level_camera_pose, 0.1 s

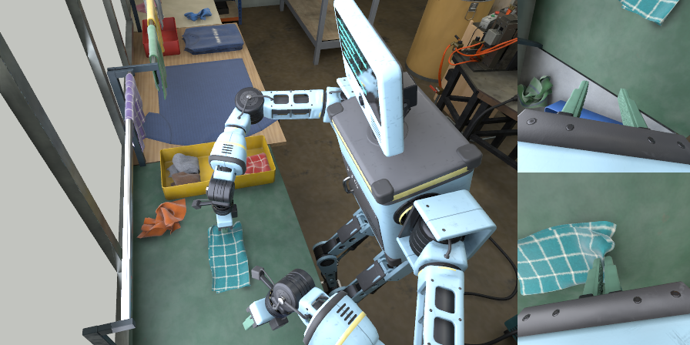R -102 1032 655, -1 100 0, -18 0 98, 5. L 10 922 307, -38 93 -1, 83 34 45, 49. Base. Camera 1086, 1 75 66, 100 -2 0
R474758414499600500482500598005 L502731327462593499583534545049 B500500500

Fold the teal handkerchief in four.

R475754410499600501483499598006
